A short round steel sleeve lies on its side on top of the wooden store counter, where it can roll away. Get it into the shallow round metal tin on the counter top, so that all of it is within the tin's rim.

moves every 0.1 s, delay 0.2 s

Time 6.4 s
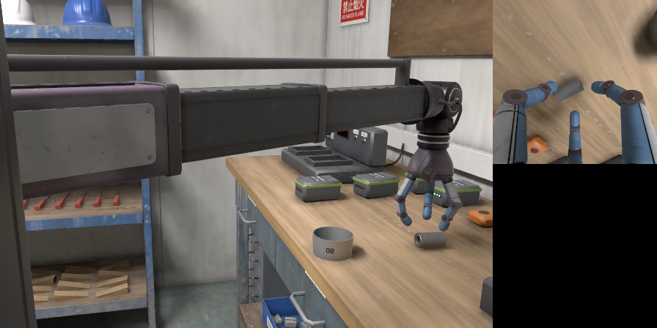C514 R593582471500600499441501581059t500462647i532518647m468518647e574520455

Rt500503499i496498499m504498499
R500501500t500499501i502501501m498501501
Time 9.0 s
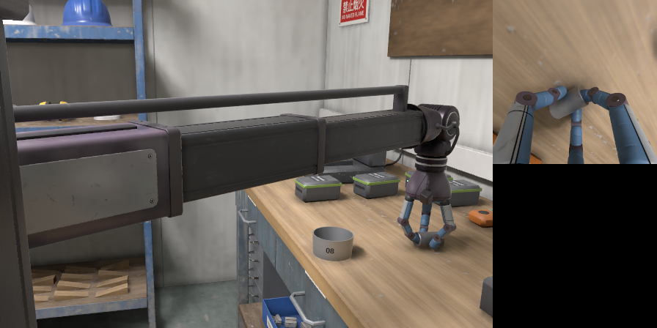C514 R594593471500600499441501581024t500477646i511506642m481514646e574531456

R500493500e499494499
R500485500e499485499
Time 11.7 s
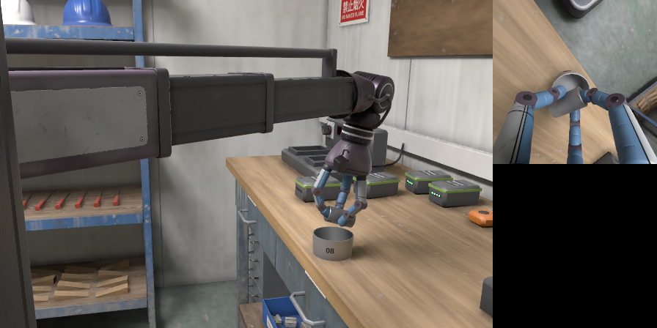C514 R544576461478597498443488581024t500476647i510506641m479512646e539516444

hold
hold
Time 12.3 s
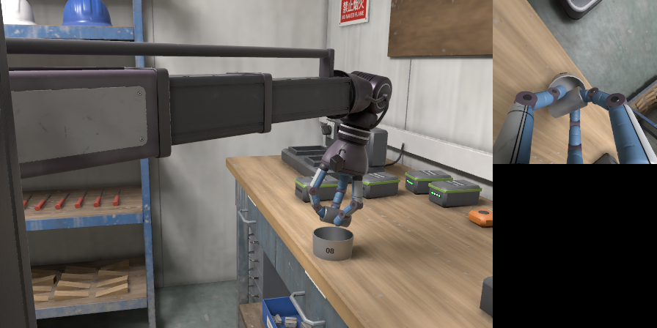C514 R542576461476597498443487581025t500476647i511507642m479512646e539516444

hold
hold
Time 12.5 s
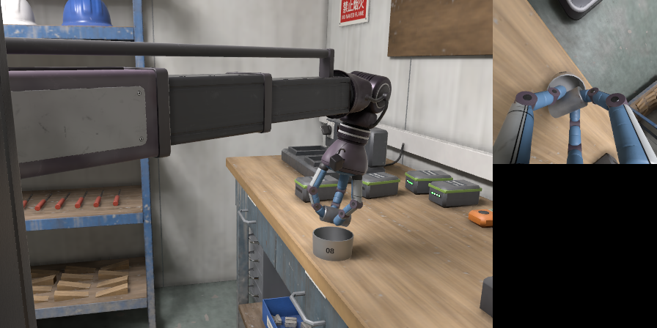C514 R542576462476597498443488581025t500476647i511507642m479512646e539516445

hold
hold
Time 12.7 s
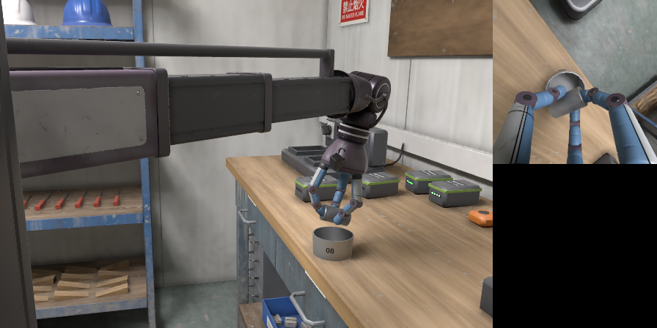C514 R542576463476597497443488581025t500476647i511507642m479512646e539516446

Ri500499500
R500505500e500505501
R500513500e500513501
R500520500e500521501
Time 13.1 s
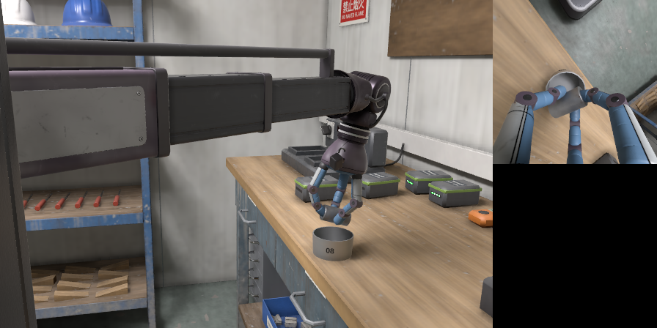C514 R542576463476597497443488581025t500476647i511506642m479512646e539516446

R500522500e500523501
R500517500e500518501
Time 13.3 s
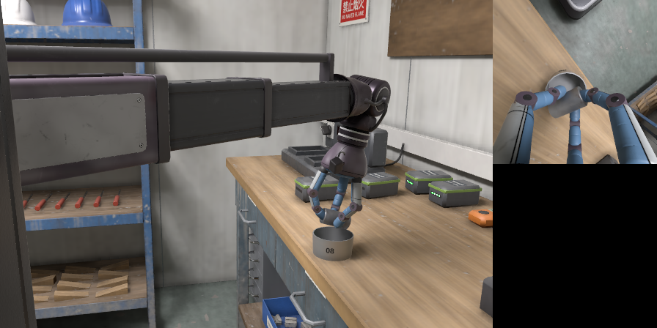C514 R542578463476597497443488581025t500476647i511506642m479512646e539518446

R500509500e499510500
hold
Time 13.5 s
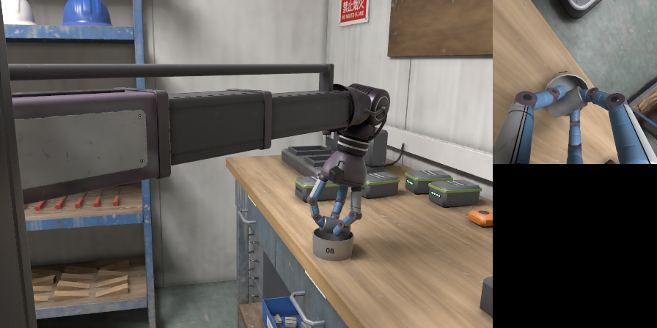C514 R542583463476597497443488581025t500476647i511506642m479512646e539522446

hold
R500500500t500509496m510490494
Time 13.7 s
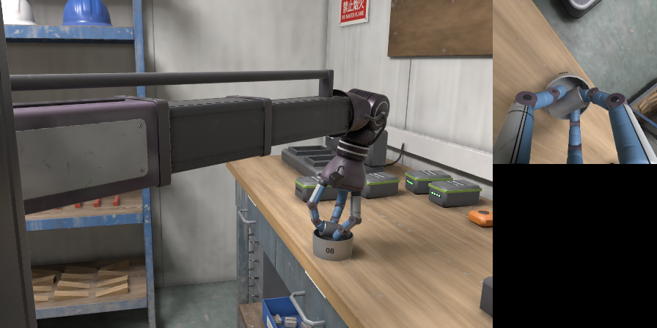C514 R542584463476597497443488581025t500476647i511506642m479512646e539524446

Rt500504499m504495498
Rt500499500i500501500m499500500
Ri501501500m499500500
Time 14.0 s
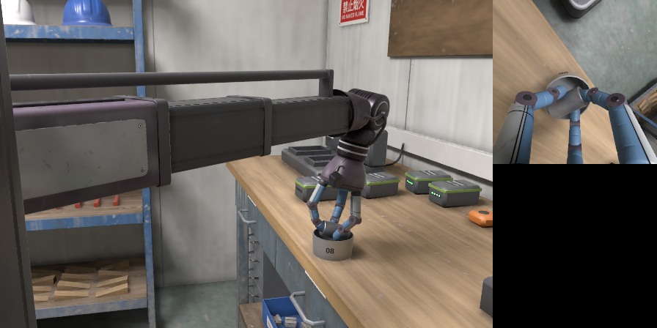C514 R542584463476597497443488581025t500476647i511506642m479512646e539524446

Rt500499500i502501500m498500500
Rt500498499i503501500m498500499
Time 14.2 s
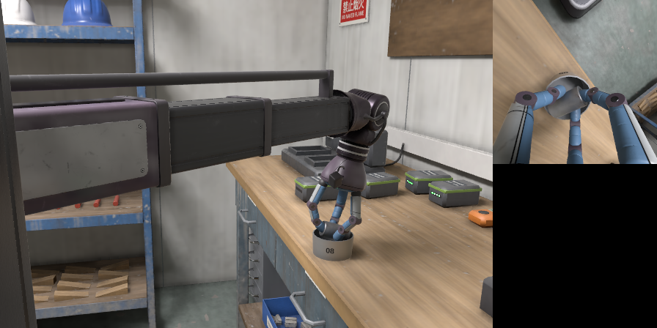C514 R542584463476597497443488581026t500475647i511506642m479513647e539525446

Rt500497500i508505502m497502500
Ri510506503
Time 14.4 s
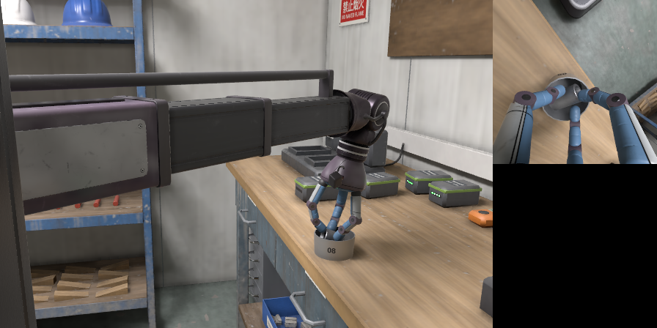C514 R542584463476597497443488581027t500474647i512507642m478513647e539525446

Ri509505503
Ri506503502
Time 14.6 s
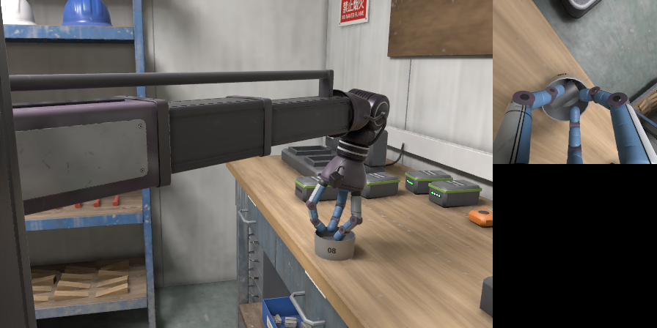C514 R542584463476597497443488581030t500473646i513507642m477513646e539525446

Ri504502502
hold
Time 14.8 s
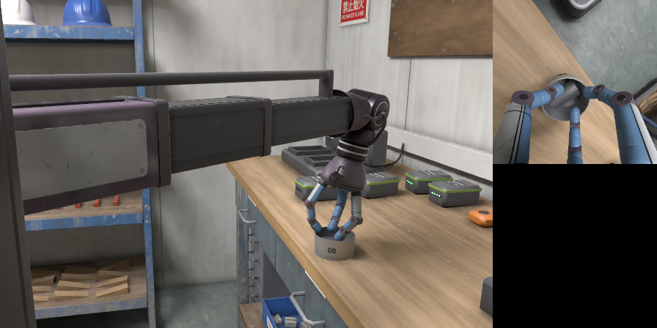C514 R542584463476597497443488581038t500472647i521512645m475514646e539525446

hold
R500499500
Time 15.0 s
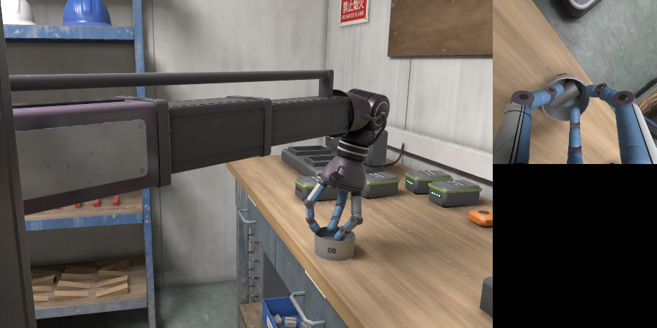C514 R542584463476597497443488581041t500471647i524514646m475514647e539525446

R500494500e499494500
R500487500e499487500
R500478500e500480501
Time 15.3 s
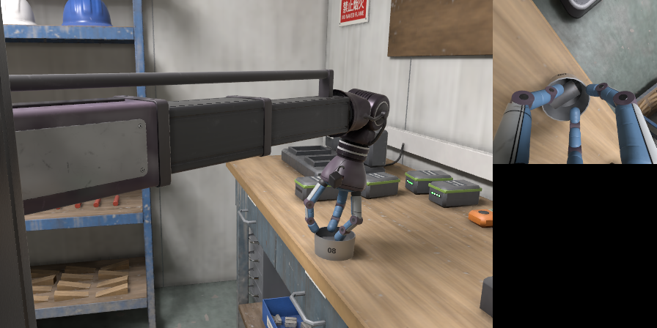C514 R542584463476597497443488581041t500471647i524514647m475514647e539524446

R500470500e502475501
R500466500e503473501
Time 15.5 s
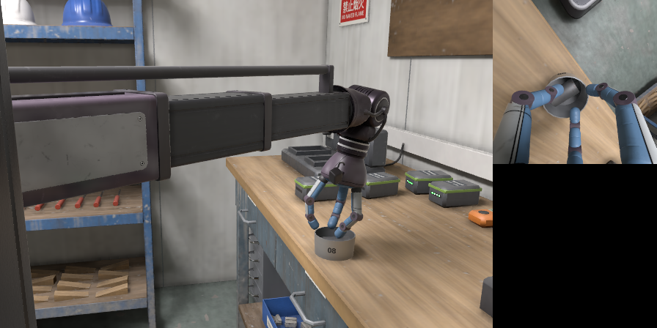C514 R542581463476597497443488581041t500471647i524514647m475514647e539523446

R500467500e502474501
R500468500e500474500
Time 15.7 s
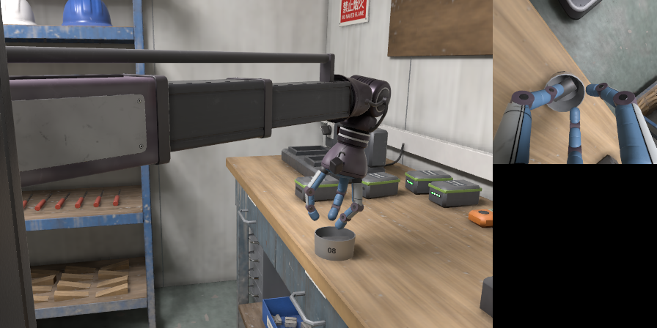C514 R542576463476597497443488581041t500471647i524514647m475514647e539518446

R500469500500500498500e499474500
R500468500e499474501
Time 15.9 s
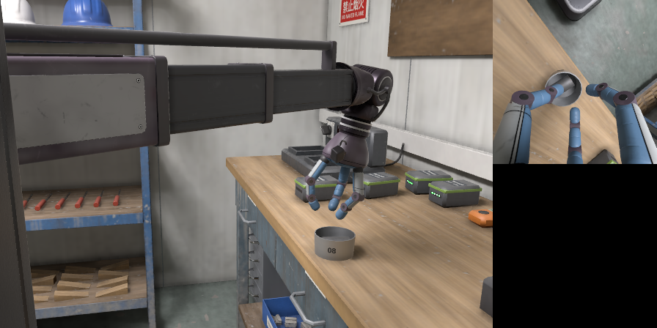C514 R542571463475597497443487581041t500471647i524514647m475514647e540513446

R500471500e498474500
R500477500e497476500
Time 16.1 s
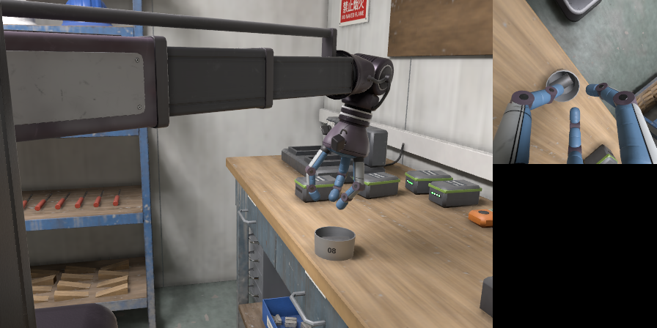C514 R542566463475597497443488581041t500471647i524514647m475514647e540508446

hold
hold
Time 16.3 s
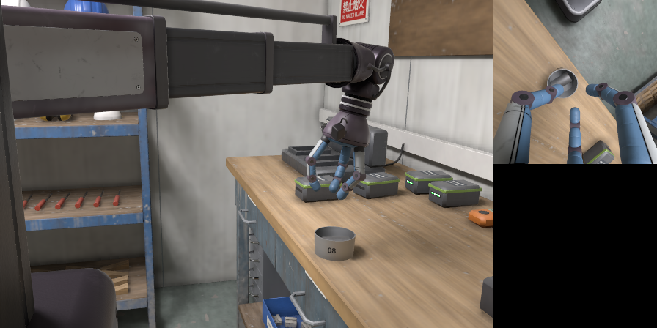C514 R542561463476597497443488581041t500471647i524514647m475514647e540503446

R500500500
hold
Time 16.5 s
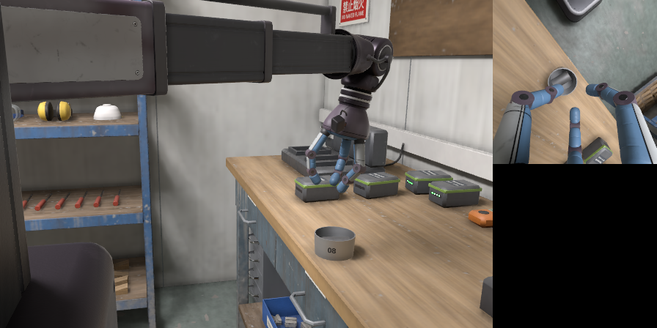C514 R542559463477597497443488581041t500471647i524514647m475514647e539499446

hold
hold
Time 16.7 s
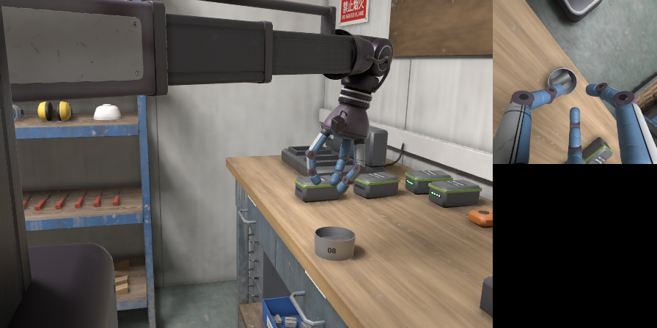C514 R542559463477597497443488581041t500471647i524514647m475514647e539500446

hold
hold
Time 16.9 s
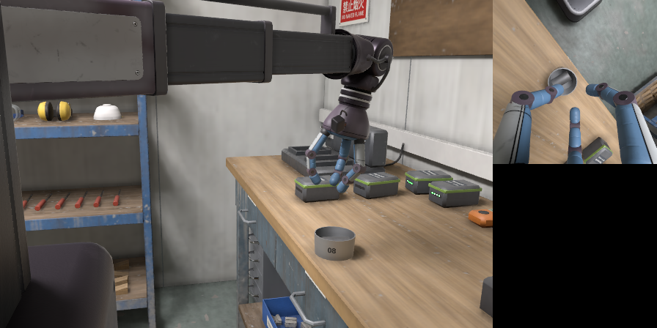C514 R542559463477597497443488581041t500471647i524514647m475514647e539499446

hold
hold
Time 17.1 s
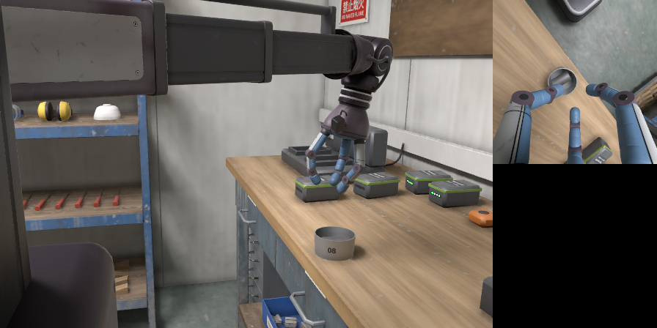C514 R542559463477597497443488581041t500471647i524514647m475514647e539499446

hold
hold
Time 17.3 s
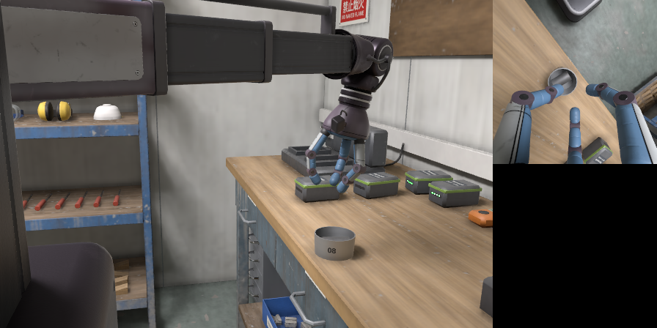C514 R542559463477597497443488581041t500471647i524514647m475514647e539499446

done
